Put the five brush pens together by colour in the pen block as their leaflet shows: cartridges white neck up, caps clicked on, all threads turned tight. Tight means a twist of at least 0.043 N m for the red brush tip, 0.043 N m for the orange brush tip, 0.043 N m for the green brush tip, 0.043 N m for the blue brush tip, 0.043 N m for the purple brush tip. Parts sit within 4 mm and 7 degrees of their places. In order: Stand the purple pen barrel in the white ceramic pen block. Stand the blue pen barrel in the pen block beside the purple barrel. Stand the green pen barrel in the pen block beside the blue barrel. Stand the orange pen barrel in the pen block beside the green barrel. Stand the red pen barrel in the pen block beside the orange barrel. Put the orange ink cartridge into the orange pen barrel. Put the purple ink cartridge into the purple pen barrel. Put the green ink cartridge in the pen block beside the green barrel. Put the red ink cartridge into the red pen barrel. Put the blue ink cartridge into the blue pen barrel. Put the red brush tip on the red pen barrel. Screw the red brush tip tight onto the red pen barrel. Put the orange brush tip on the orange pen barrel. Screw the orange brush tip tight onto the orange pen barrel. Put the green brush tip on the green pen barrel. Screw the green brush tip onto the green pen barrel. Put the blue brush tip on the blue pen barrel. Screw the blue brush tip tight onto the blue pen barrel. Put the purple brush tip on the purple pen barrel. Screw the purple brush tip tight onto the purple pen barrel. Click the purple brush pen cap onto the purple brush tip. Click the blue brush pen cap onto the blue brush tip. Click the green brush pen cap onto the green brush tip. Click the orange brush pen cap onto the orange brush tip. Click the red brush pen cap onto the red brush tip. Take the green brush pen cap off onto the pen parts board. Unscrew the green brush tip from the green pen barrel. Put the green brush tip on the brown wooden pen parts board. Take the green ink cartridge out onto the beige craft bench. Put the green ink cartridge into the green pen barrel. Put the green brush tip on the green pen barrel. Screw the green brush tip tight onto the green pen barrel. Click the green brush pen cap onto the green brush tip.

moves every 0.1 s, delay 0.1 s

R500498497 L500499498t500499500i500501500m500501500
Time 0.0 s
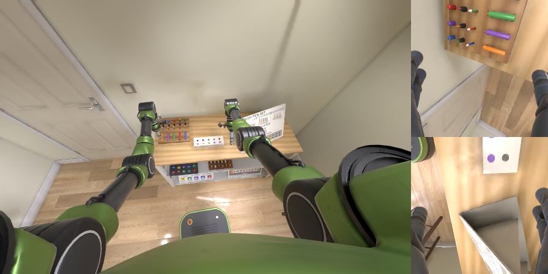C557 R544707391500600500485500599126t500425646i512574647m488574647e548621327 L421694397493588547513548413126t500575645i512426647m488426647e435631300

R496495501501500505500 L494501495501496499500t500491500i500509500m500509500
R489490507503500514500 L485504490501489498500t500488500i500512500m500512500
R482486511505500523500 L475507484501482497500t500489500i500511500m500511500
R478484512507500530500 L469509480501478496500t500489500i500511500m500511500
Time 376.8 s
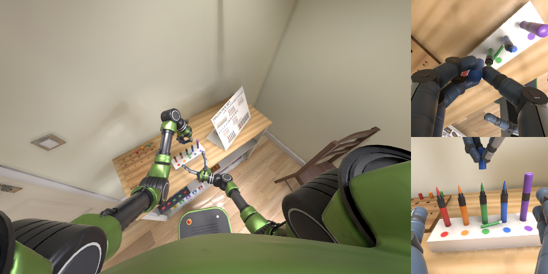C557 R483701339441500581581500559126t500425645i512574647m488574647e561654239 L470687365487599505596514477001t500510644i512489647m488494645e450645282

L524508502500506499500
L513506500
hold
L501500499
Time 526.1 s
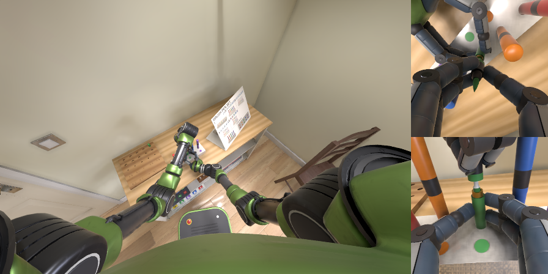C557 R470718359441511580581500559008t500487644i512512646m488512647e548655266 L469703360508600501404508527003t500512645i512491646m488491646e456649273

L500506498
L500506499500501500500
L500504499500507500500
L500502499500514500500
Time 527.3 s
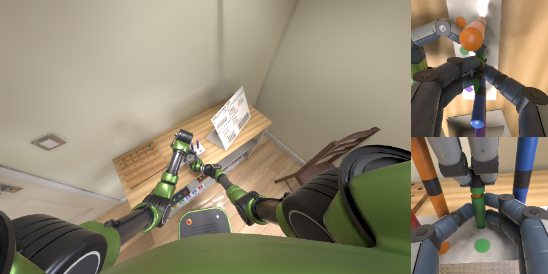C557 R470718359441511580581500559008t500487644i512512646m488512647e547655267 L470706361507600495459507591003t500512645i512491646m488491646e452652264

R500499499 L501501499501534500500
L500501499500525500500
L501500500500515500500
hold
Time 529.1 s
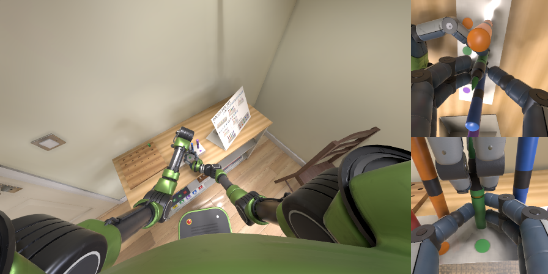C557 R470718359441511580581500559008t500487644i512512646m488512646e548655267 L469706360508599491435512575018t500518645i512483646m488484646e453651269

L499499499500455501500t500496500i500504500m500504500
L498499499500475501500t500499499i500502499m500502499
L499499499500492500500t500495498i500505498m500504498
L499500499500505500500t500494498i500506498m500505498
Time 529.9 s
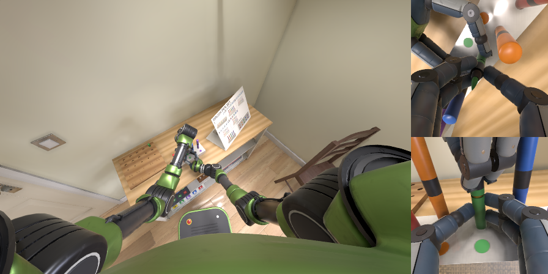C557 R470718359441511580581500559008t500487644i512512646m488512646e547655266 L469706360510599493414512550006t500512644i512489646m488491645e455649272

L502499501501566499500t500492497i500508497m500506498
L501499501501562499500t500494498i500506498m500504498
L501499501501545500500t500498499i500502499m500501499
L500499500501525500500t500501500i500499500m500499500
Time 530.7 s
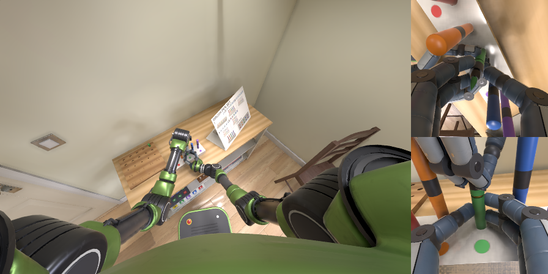C557 R470718359441511580581500559008t500487644i512512646m488512646e548655266 L470706361500599488497512599010t500514644i512486647m488488646e451652265

L498499498500439500500t500501501i500497500m500495501
L499500499501435500500t500499502i500503501m500502501
L499499499501434501500t500498502
L499499499501437501500t500496500i500504500m500504500
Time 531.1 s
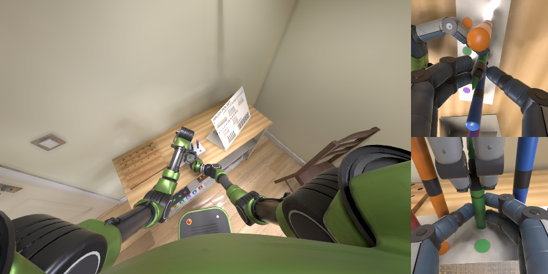C557 R470718359441511580581500559008t500487644i512512646m488512646e548655266 L469706360508599491436512576016t500517645i512484646m488484646e453651269

L498499498500454501500t500497500m500501500
L498499499500475501500t500496498i500504499m500503499
L499499499500493500500t500492497i500507498m500507498
L500500499500506500500t500491496i500508497m500507497
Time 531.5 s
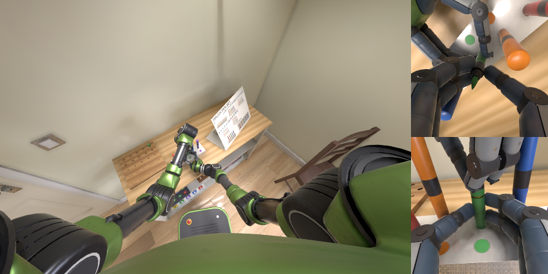C557 R470718359441511580581500559008t500487644i512512646m488512646e547655266 L469706360511599498404511525009t500513645i512487647m488488646e455648274

L501500500499527500500t500496499i500504499m500503499
L501499501499547500500t500496498i500505498
Ri500479490 L501499501500561500500t500494498i500506498m500503499
L501499501500565500500t500493497i500507497
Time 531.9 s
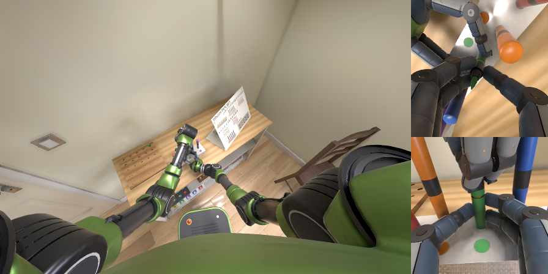C557 R470718359441511580581500559008t500487644i512512646m488512646e548655266 L469707360510599495410512542005t500512645i512488646m488491645e455649272

L502499500500566500500t500492497i500508497m500505498
L502499500501562499500t500494497i500507497m500504498
L501499501501545499500t500498499i500502499m500501499
L500499500501525500500t500501500i500499500m500499500
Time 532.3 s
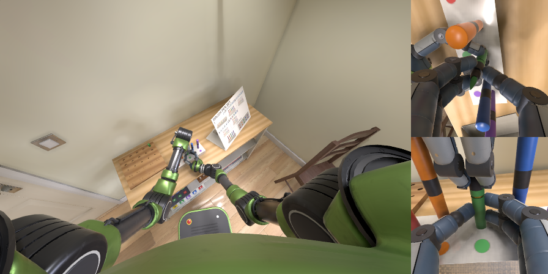C557 R470718359441511580581500559008t500487644i512512646m488512646e548655266 L470707361502599487478513597004t500511644i512488646m488491645e452651267

L500499499501508500500t500503500i500498500m500497500
L500499498501495500500t500504500i500497500m500497500
L499499497500473500500t500505500i500496500m500495500
L499499497500452500500t500505501i500495500m500493501
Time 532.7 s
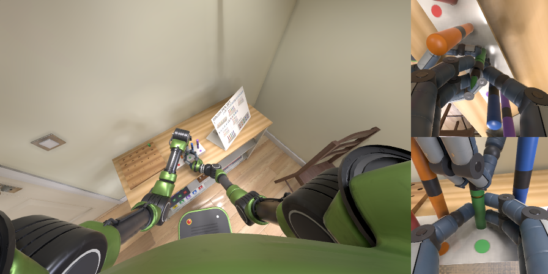C557 R470718359441511580581500559008t500487644i512512646m488512646e548655266 L470707361500599488498512599008t500513644i512486647m488489645e451652265

L498499498500439500500t500504501m500494501
L499499499501435500500t500498501i500505500m500503501
L499499499501434501500i500505500m500504501
L499499499501438501500t500496500i500505500m500505500
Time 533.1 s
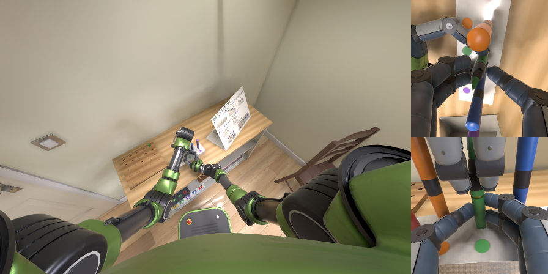C557 R470718359441511580581500559008t500487644i512512646m488512646e548655266 L469706360508599491436512576018t500518645i512482647m488483646e453651269

L498499498500455501500t500495500i500505500m500504500
L498499499500474501500t500498499i500502499m500502499
Rt500521490m500478489 L499499499500492500500t500494498i500505498m500505498
L500500500500506500500t500493496i500507497m500506497
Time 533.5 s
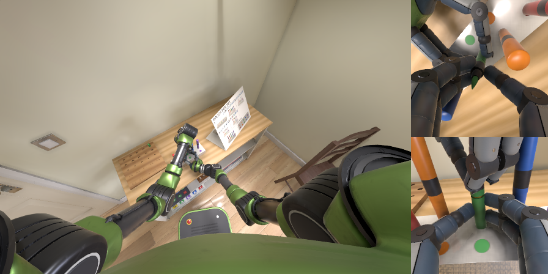C557 R470718359441511580581500559008t500487644i512512646m488512646e547655266 L469706360511599498404511525008t500513645i512488647m488489647e455648274

L500500500499527500500t500497499i500504499m500503499
L501499501499548500500t500496498i500504498
L501499501500561500500t500495498i500506498m500503499
L502499501500565500500t500494497i500507497m500504498
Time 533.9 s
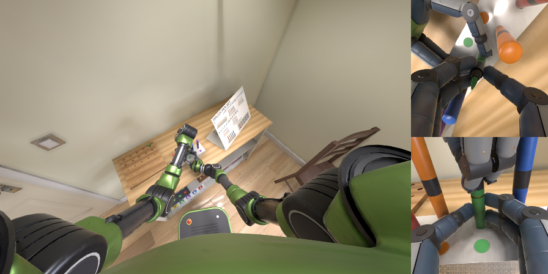C557 R470718359441511580581500559008t500487644i512512646m488512646e548655266 L469707360510599493414512550005t500512644i512488646m488491645e455649272

L502499500501565500500t500493497m500505498
L502499500501562499500t500494498i500506498m500504499
L501499500501545499500t500498500i500502500m500501500
L500499500501526500500t500501500i500499500m500499500
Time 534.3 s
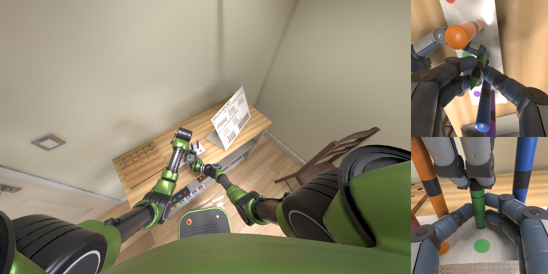C557 R470718359441511580581500559008t500487644i512512646m488512646e548655266 L470707361503599488468512594004t500511644i512489646m488491645e452651266

L500499499501508500500t500503500i500498500m500497500
L500498498500495500500t500504500i500497500m500496500
L499498497500473500500t500505500i500496500m500495500
L499499497500452500500t500502500
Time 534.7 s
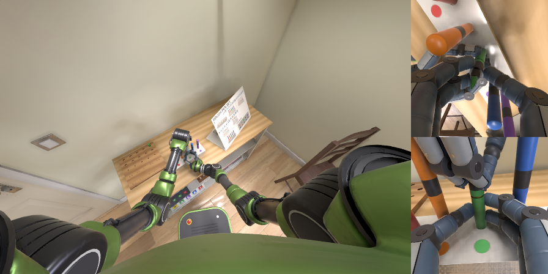C557 R470718359441511580581500559008t500487644i512511646m488512646e548655266 L470707361500599488497512599010t500514644i512486647m488489646e451652265

L498500498501439500500t500502500m500496500
L498499499501435500500t500498501i500505500m500502501
L499499499501434501500
L499499499500437501500i500505500
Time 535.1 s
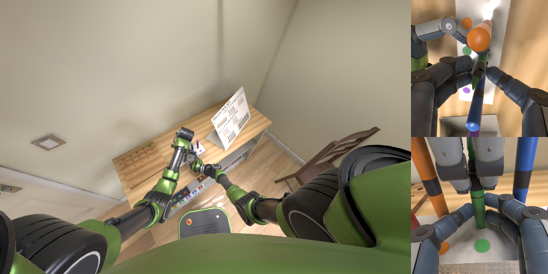C557 R470718359441511580581500559008t500487644i512511646m488512646e548655266 L469707360508599491436512576015t500517644i512484647m488485646e453651268

L499499499500454501500t500496501i500504500m500504500
L498499499500474501500t500498499i500502499m500502499
Lt500494497i500505497m500504498
L499499499500497500500i500506497m500504498
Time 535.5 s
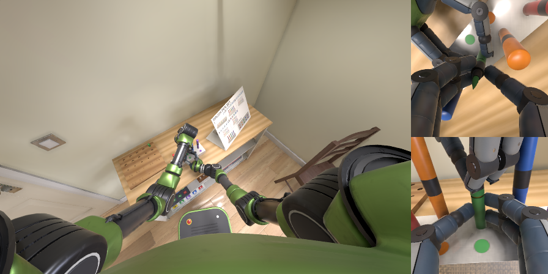C557 R470718359441511580581500559008t500487644i512511646m488512646e547655266 L469706360511599498404511525008t500514646i512488647m488489646e455648274

L500499499
Lt500495498i500506498m500503499
Li500507498m500504499
Lt500494498
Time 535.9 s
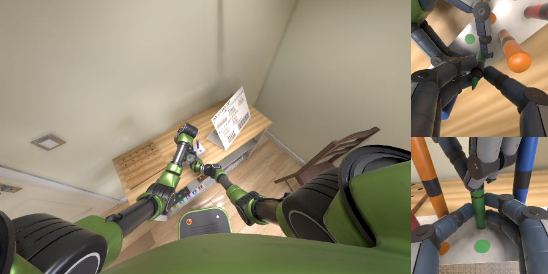C557 R470718359441511580581500559008t500487644i512511646m488512646e548655266 L469706360511599498403511522005t500512644i512489646m488491645e455648274

hold
hold
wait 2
L500499499500503500500
L500499499500509500500
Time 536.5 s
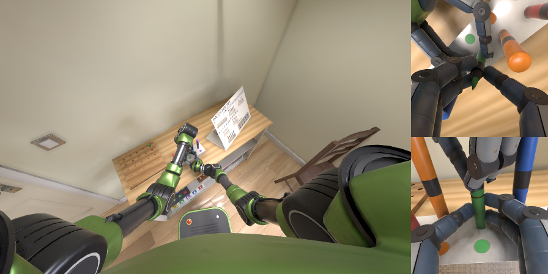C557 R470718359441511580581500559008t500487644i512512646m488512646e548655266 L469706360511599498403511523005t500512644i512489646m488491645e455648274

L501499499500528500500
L501499500499547500500
L501499501499560500500i500508497
L501499501500565500500t500493498m500504499
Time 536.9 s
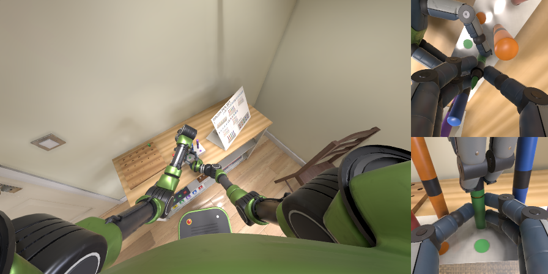C557 R470718359441511580581500559008t500487644i512511646m488512646e548655266 L469707360509599492420512558004t500512644i512489646m488492645e455649272

L502499501501566499500t500492497i500509496m500505498
L502499500501562499500t500494497i500507497m500504498
L501498500501545500500t500498499i500503499m500501499
L500498500501525500500t500501500i500499500m500499500
